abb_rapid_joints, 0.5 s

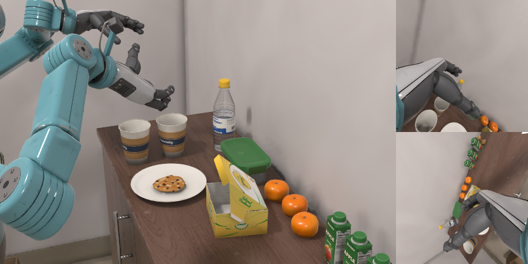R joints 132 66 -75 130 -93 68 -2, 500 -162 403, 58 81 -5, 48 -39 -78, 93, tips 15 -14 122, 21 92 126, 4 94 125. L joints 107 53 -51 138 49 -97 142, 522 177 392, 70 -61 -36, -67 -74 -3, 96, tips 15 12 123, 21 -106 124, 4 -106 125. Torso joints 190. Camera 230 -1253 799, 28 86 -43, 95 -32 -1
T_ROB_R: MoveAbsJ [132.4,66.2,-74.9,129.6,-92.7,67.9,-1.9], vmax, fine, tool0;
T_ROB_R: g_MoveTo 92.6;
T_ROB_R: Set_thumb [14.8,-14.4,121.9];
T_ROB_R: Set_index [20.9,92.3,125.9];
T_ROB_R: Set_middle [4.0,93.9,125.1];
T_ROB_L: MoveAbsJ [106.6,53.4,-50.9,138.1,48.5,-97.0,141.5], vmax, fine, tool0;
T_ROB_L: g_MoveTo 96.0;
T_ROB_L: Set_thumb [15.1,11.9,123.1];
T_ROB_L: Set_index [21.2,-105.6,124.3];
T_ROB_L: Set_middle [4.1,-106.1,125.3];
Set_torso [190.1];

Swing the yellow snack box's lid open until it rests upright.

T_ROB_R: MoveAbsJ [115.8,71.8,-75.6,127.5,-85.3,41.5,6.8], vmax, fine, tool0;
T_ROB_R: g_MoveTo 52.3;
T_ROB_R: Set_thumb [15.0,6.7,124.4];
T_ROB_R: Set_index [20.8,72.1,125.5];
T_ROB_R: Set_middle [4.1,70.6,125.2];
